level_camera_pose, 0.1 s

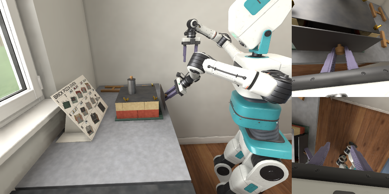R 335 203 1244, 0 100 0, 99 0 10, 70. L 124 436 1067, -70 65 28, -3 -42 91, 27. Base. Camera 521, -1 37 93, 100 3 0
R584551561500600500599500510070 L531609517430565528497458591027 B500500500

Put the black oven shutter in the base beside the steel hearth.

L531609517429564529498457590000
